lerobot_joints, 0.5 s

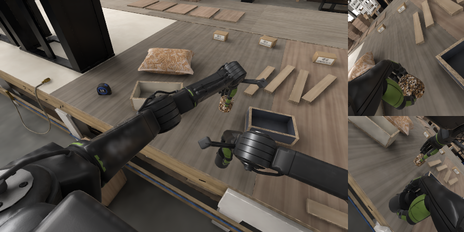R joints 73 20 -88 113 -142 82 -106, 434 35 123, 0 0 -100, 94 34 0, 42, tips 16 19 124, 22 76 125, 4 75 125, -12 69 122, -28 71 109. L joints 70 3 -52 39 25 -66 41, 720 111 119, 0 1 -100, -98 -18 0, 52, tips 16 -14 124, 21 -81 125, 4 -81 125, -12 -75 122, -27 -76 109. Torso joints 262. Camera 95 40 612, 60 34 -72, 49 -87 0
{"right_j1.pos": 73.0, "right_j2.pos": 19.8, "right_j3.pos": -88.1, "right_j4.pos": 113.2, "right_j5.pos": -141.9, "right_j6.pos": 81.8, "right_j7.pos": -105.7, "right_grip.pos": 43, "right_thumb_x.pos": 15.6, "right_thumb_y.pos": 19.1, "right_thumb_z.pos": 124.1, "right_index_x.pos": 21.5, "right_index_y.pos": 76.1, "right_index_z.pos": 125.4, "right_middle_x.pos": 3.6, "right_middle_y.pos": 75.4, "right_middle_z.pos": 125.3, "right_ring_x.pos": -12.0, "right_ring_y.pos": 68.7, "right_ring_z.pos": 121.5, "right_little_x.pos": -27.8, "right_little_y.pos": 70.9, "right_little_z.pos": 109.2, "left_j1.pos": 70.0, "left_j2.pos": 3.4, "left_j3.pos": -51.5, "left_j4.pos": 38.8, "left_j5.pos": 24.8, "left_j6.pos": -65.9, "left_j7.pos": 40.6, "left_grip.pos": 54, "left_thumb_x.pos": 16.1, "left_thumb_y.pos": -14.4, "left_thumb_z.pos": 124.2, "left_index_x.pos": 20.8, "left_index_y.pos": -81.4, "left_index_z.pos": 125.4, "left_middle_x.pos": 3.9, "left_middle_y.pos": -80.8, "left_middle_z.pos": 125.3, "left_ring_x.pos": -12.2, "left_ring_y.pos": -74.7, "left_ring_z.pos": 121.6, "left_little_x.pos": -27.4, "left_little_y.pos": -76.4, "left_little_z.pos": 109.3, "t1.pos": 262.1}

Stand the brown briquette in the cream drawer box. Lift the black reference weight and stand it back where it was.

{"right_j1.pos": 73.9, "right_j2.pos": 19.8, "right_j3.pos": -88.0, "right_j4.pos": 113.5, "right_j5.pos": -141.0, "right_j6.pos": 82.1, "right_j7.pos": -105.6, "right_grip.pos": 28, "right_thumb_x.pos": 17.6, "right_thumb_y.pos": 48.7, "right_thumb_z.pos": 115.0, "right_index_x.pos": 20.4, "right_index_y.pos": 57.9, "right_index_z.pos": 121.2, "right_middle_x.pos": 4.4, "right_middle_y.pos": 64.1, "right_middle_z.pos": 122.1, "right_ring_x.pos": -12.1, "right_ring_y.pos": 68.6, "right_ring_z.pos": 121.6, "right_little_x.pos": -27.6, "right_little_y.pos": 71.3, "right_little_z.pos": 109.2, "left_j1.pos": 70.2, "left_j2.pos": 3.5, "left_j3.pos": -51.4, "left_j4.pos": 39.3, "left_j5.pos": 25.0, "left_j6.pos": -66.5, "left_j7.pos": 40.5, "left_grip.pos": 39, "left_thumb_x.pos": 17.7, "left_thumb_y.pos": -41.5, "left_thumb_z.pos": 118.2, "left_index_x.pos": 20.7, "left_index_y.pos": -63.3, "left_index_z.pos": 122.4, "left_middle_x.pos": 4.0, "left_middle_y.pos": -71.9, "left_middle_z.pos": 123.3, "left_ring_x.pos": -12.2, "left_ring_y.pos": -74.5, "left_ring_z.pos": 121.6, "left_little_x.pos": -27.3, "left_little_y.pos": -76.3, "left_little_z.pos": 109.3, "t1.pos": 262.7}
